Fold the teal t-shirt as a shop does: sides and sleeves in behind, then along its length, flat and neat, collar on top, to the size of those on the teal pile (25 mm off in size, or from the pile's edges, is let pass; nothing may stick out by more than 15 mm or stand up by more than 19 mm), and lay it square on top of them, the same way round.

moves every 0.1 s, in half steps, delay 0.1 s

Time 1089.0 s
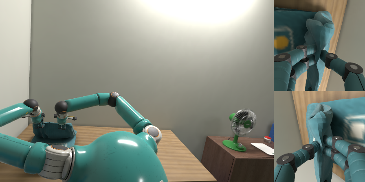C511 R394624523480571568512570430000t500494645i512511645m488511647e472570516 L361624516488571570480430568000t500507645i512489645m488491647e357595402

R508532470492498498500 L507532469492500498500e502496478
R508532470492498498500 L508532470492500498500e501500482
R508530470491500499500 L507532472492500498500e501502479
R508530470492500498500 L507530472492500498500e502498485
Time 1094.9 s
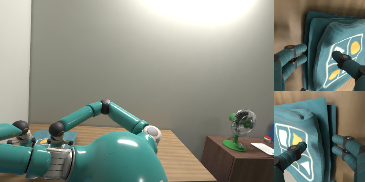C511 R403649484483585550516553417045t500468645i512531646m488531646e462580508 L369648477493585553478447582046t500532645i512469647m488469647e363589373

R504474500488500497500 L497476498486500496500
R505474503486500496500 L493472500486502496500
R506470506484498495500 L491468504486502496500
R507466511484500495500e523484525 L489466507483502497500
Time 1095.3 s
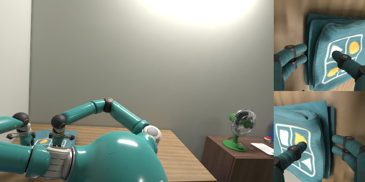C511 R404644484485589542518545412045t500468645i512531646m488531646e465579511 L368643476495589545477455586046t500532645i512469647m488469647e362589375

R511464516484500495500 L485464510481500496500
R512464519484498495500 L482464510483500497500e489498542
R510468522484498495500 L481468512486502496500e492494542
R509472524486500496500 L481472517486502496500
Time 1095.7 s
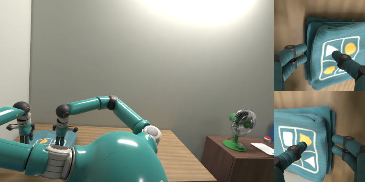C511 R406636488487594531520533408045t500468645i512531646m488531646e470576518 L365636478498594533477467592046t500532645i512469647m488469647e359589384

R510476527488500497500 L479476520488500497500
R510478531490500497500 L478478526489500498500
R510480538492500498500 L476480530491500499500
R508482537492500498500 L476484530491500499500
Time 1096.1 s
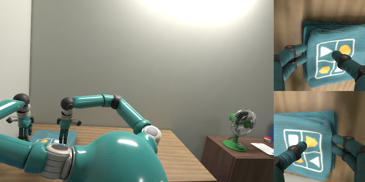C511 R409630495489597521521523405045t500468645i512531646m488531646e477576525 L360630484501597524477477594046t500532645i512469647m488469647e358590397

R505490524 L486490520496500500500
R502498508
hold
hold
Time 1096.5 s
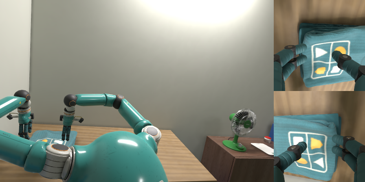C511 R410629498490598519521521404045t500468645i512531646m488531646e479576527 L358629486501598522477479595046t500532645i512469647m488469647e357590401

R499502506498500499500t500495500i500505500m500505500 L497502505497498501500t500504500i500496500m500496500
R497504512496502500500t500487500i500513500m500513500 L495504513496498500500t500513500i500487500m500487500
R497508517494504499500t500479500i500521500m500521500 L493506519496498500500t500521500i500479500m500479500
R497510517495504497500t500482500i500518500m500518500 L493508519493496500500t500519500i500481500m500481500
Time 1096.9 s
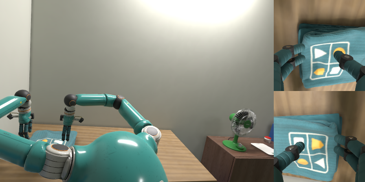C511 R409630500491598517520518404066t500457646i512541647m488541647e479577528 L357629488501598519475482595066t500542646i512459647m488459647e357590405

R497510517493506496500i500512500m500512500 L492510518493494500500
R496512519493506496500 L492512521493496500500
R496514519492506498500 L493514519491496499500
R496516519492506498500 L493516519491494499500
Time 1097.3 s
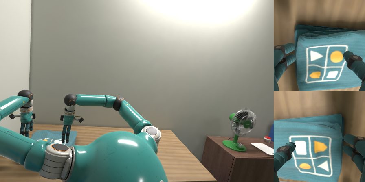C511 R409632503494599513516513402089t500446646i512552647m488552647e480579529 L356631492500599514472487595089t500554646i512448647m488448647e358591410

R497518517493506496500 L493518519493494500500
R496520514493506496500 L495518516492494502500
R497520512492506498500 L496518514490494501500
R497520512492506498500 L495520513493496500500
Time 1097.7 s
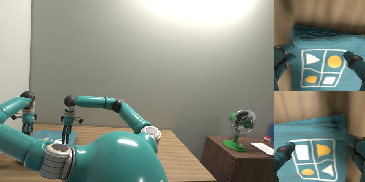C511 R408636507497600507512507401089t500446646i512553647m488553647e480583531 L355635495500600507468493594090t500554646i512447647m488447647e359592417

R498520511493506496500 L496520511493496500500
R498520508495504497500 L498520508493496500500
R499516506495504497500e497508501 L499516506496496500500
R500514504e497506501 L500516504496496500500
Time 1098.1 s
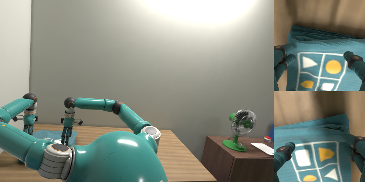C511 R408641509500600501508501400089t500446646i512553647m488553647e479587532 L354640498500600501464499593090t500554646i512447647m488447647e360594424

R499514502e503504502 L499514502497500501500
R500512500497500501500 L498512499
R503512499498498499500 L499514497500502500500
R503512499 L498512499500504500500
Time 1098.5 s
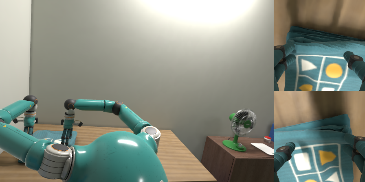C511 R408643509500600500508500400089t500446646i512553647m488553647e479588532 L354643498500600500465500593090t500554646i512447647m488447647e360595424

R502516497500496500500 L498516499500504500500
R502516497 L498516499500504500500
R503516499500496500500 L498518496500504500500
R503516499 L498520496500504500500
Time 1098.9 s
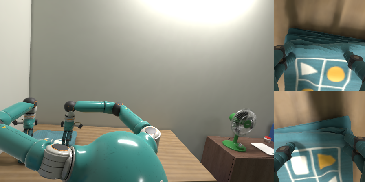C511 R408647509500600500511500401089t500446646i512553647m488553647e480590533 L353647497500600500468500595090t500554646i512447647m488447647e359597424

R503518499500496500500 L499518497500504500500
R503518499 L499516497501504498500
R503516499500498500500 L498516499501504498500
R503514499500498500500 L498516499500504500500
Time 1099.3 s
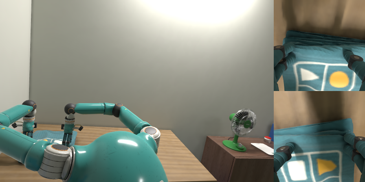C511 R409651508500600500513500401089t500446646i512553647m488553647e480592534 L353650497500600500471500596090t500554646i512447647m488447647e359599423

R503512499500498500500 L498514499
R503510499500498500500 L499512497500502500500
hold
R500502500
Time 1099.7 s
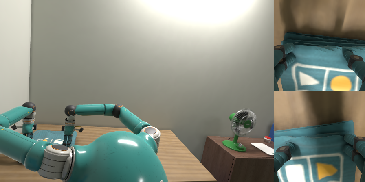C511 R410653508500600500514500401089t500446646i512553647m488553647e480593534 L353653497500600500472500596090t500554646i512447647m488447647e359600422

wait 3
Lm500499500
R500504500m500501500 L500502500
R500506500 L500506500
R500506500t500499500 L500508500
R500506500 L500506500
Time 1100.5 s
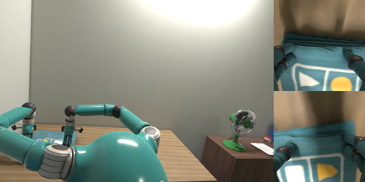C511 R409653508500600500514500401090t500446645i512553647m488553647e480594534 L353653497500600500472500596090t500554646i512447647m488447647e359600422

R500506500 L500506500
R498506499
R498508499 L498508499t500499500m500499500
hold
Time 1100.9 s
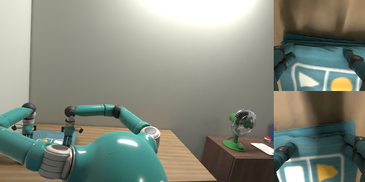C511 R409654508500600500514500401090t500445645i512553647m488553647e480594534 L353654497500600500472500596090t500554646i512447647m488447647e359600422

R500506500 L500508500
R500508500
R500510500 L498510499
Rt500501500
hold
hold
R500510500
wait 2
R500498500502498501500 L497498501502500501500
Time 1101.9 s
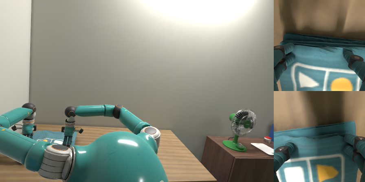C511 R410654508500600500514500401090t500445645i512553647m488553646e480595534 L353654497500600500472500596090t500554645i512447647m488447646e359600423

R500486500 L497486501m500499501
R499476502503500499500t500501500 L498476499503502502500
R499468502 L500468500
R499464502504500500500 L501464503504502500500m500501500
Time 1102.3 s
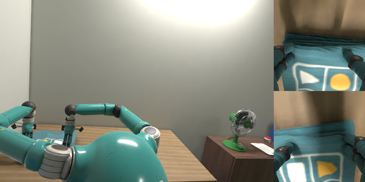C511 R409650509500600501515501401090t500446645i512553647m488554647e480593534 L352650497499600501473499596090t500554645i512447647m488446647e359599422

R500464504 L499464506504500500500
R500464504503500502500m500499500 L497464505503500502500
R500466507 L497464505503502502500t500501500
R500468507504500500500 L496468507
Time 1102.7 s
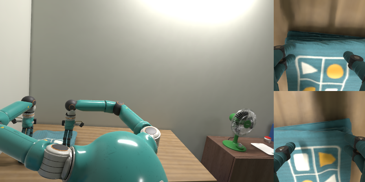C511 R409643509499600504515504401090t500446645i512553647m488553647e481589533 L352642498499600504474496596090t500554645i512447647m488447647e359596422

R499470509 L495470509504500500500
R499474509503500499500 L495474509504500500500
R499476509504500500500 L495478509
R499480509e505478496 L496482511502502501500
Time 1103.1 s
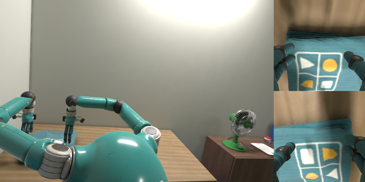C511 R409635511499600507515507401089t500446645i512553647m488553647e481585532 L351635500498600507474493596090t500554646i512447647m488447647e360593423

R500484512503498499500e504486498 L496484511503502502500
R501488510e501492498 L495488509
R500490507502500501500e504492500 L496492507503500499500
R500494504e502498501 L498496503
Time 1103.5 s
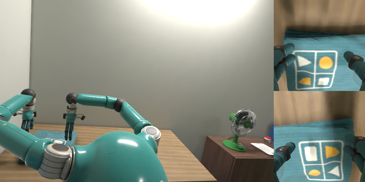C511 R410633513499600508515508402089t500446645i512553647m488553647e481582532 L350633502498600508475492596090t500554646i512447647m488447647e360592425

Re502500501
hold
hold
L500500500
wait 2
R499502502
hold
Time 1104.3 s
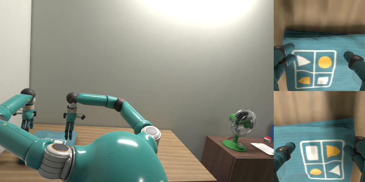C511 R410632514498600509515509402089t500446645i512553647m488553647e482582532 L350632502498600509475491596090t500554646i512447647m488447647e360592425

hold
hold
R501502498t500508500i500492500m500491500 L501504498t500491500i500508500m500507500
R502506497500502500500t500512500i500488500m500488500 L502508497497498501500t500488500i500512500m500511500
R500508496498502499500i500488500m500488500 L502510497497496501500m500511500
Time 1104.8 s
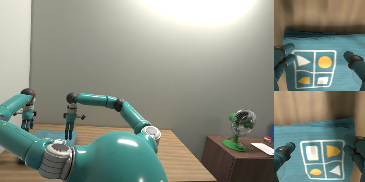C511 R410633514498600509515509402083t500450645i512550647m488549647e482582532 L350633502498600509475491596084t500551646i512450647m488450647e360592425

R499510495498502499500t500507500i500488500m500488500 L504510498498496499500t500493500i500512500m500511500
R499512495497502501500t500504500i500488500m500488500 L503512495498494499500t500496500i500512500m500512500
R500512493497502501500t500503500i500488500m500488500 L504512493498494499500t500496500i500512500m500512500
R500512493497502498500t500508500i500488500m500488500 L504512493497494498500t500494500i500512500m500512500
